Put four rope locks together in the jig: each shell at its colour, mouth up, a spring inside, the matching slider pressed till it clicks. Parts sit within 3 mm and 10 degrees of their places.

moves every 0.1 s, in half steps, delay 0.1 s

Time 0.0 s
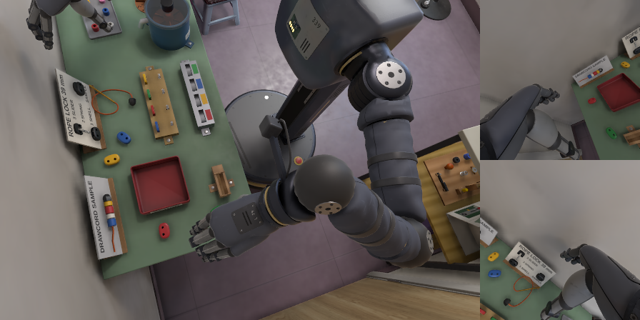C572 R437633354500600500409500458096t515488623i521606624m504606625r487607622l472604602e469619437 L514632263500600500591500542096t515512623i521394624m504394625r487393622l472396602e599630254

hold
B495500505
B482500519
L505498501 B466499535
R514492501 L517494501 B457498545
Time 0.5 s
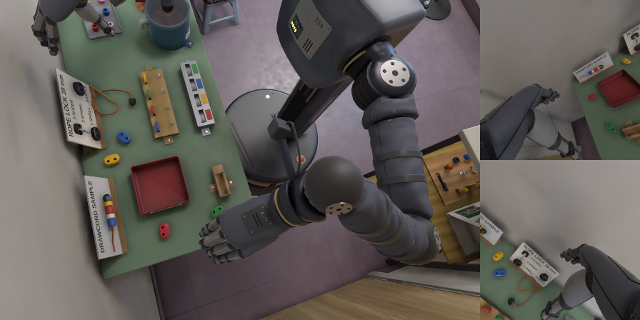C572 R444634349501600500411501454096t515488623i521606624m504606625r487607622l472604602e473619434 L525633262501600500589499546096t515512623i521394624m504394625r487393622l472396602e613630258

B456498545
B464499536
B479500520
L477508497
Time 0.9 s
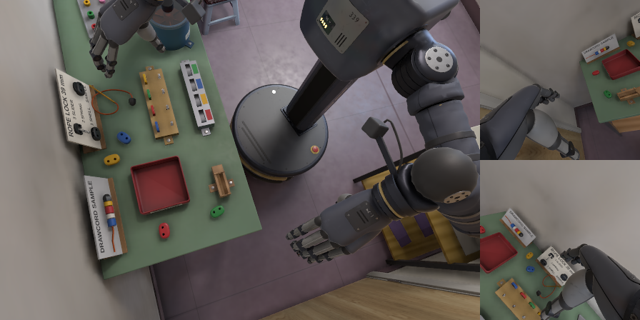C572 R468632342499600500417499444096t515488623i521606624m504606625r487607622l472604602e484619428 L559631264499600500583501556096t515512623i521394624m504394625r487393622l472396602e642630269

R482512497 L479508496
hold
hold
hold
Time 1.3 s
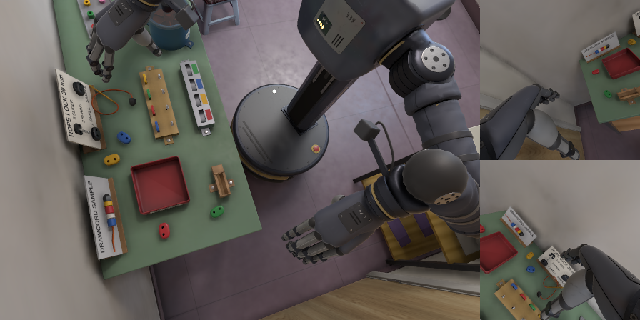C572 R465634341500600500417500444096t515488623i521606624m504606625r487607622l472604602e483619428 L555632263500600500583500556096t515512623i521394624m504394625r487393622l472396602e641630269

R501498502
hold
hold
hold
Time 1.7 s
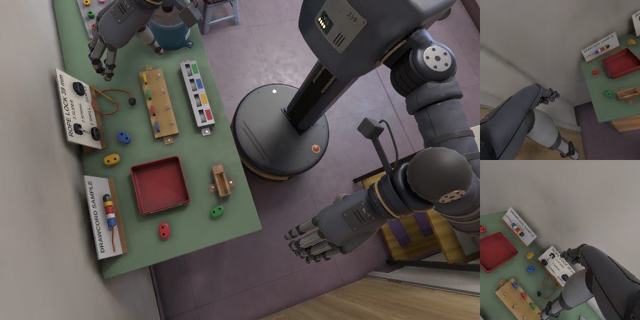C572 R465633341500600500417500444096t515488623i521606624m504606625r487607622l472604602e483619428 L556632263500600500583500556096t515512623i521394624m504394625r487393622l472396602e641630269

hold
Lm500501500
Li498500500m500515500r500508501l500501501
Li496500500m500547485r500538496l502520507
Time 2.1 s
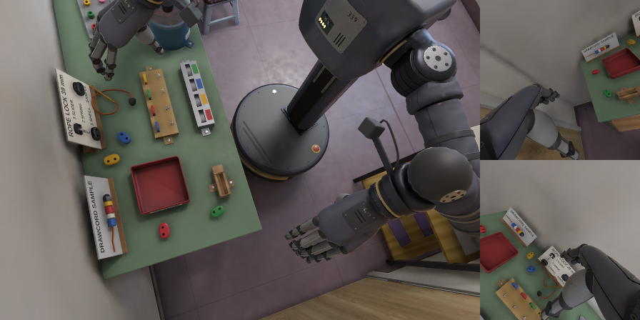C572 R466633341500600500417500444096t515488623i521606624m504606625r487607622l472604602e483619428 L556632264500600500583500556096t515512623i521394624m504395625r487393622l472396602e641630269

Li495500500m501555465r502563471l505552498
Lm502540454r502553450l507562471
Li498500500m502517465r502525452l505540452
Lr501504474l502513464
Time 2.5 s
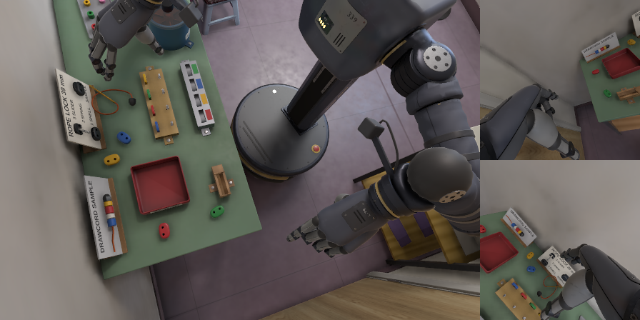C572 R466633341500600500417500444096t515488623i521606624m504606625r487607622l472604602e483619428 L556632263500600500583500556072t515512623i516396624m505454584r489460583l478458588e641630269

Ll500500483
Lr500500498l500499495
Rm500499500 Lr500500498
Ri498500500m500485500r500492501l500499501
